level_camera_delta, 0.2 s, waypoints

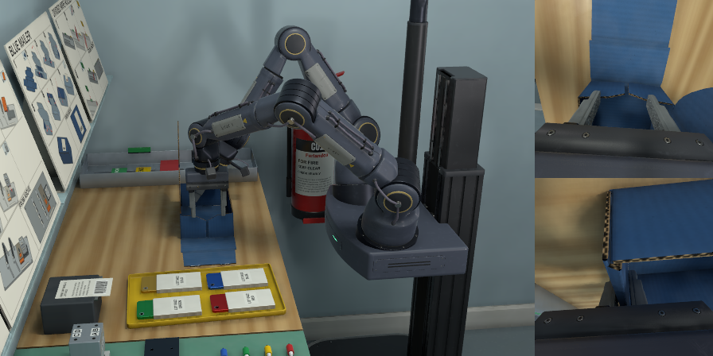R -214 825 1924, -54 84 -7, 13 0 -99, 14. L -157 780 1713, 1 100 0, -99 1 -12, 68. Base. Camera 1641, 0 37 93, 100 0 0

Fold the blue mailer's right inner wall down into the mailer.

R499500500500500500491 L500510499499500501499 B500500500
